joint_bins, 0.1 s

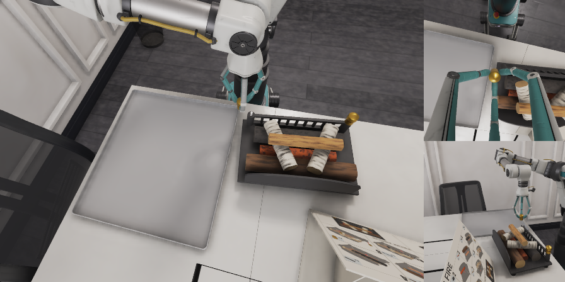R joints 117 35 -107 123 -79 77 -158, 374 -51 136, 0 0 -100, 45 89 0, 24, tips 0 -18 198, 16 10 198, -15 10 199. Torso joints 259. Base. Camera 792 -65 694, -45 -10 -89, -9 99 -7

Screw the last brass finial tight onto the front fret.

128 124 128 126 129 129 128 13 128 128 128 128 128 128 128 128 128 126 128 128 128
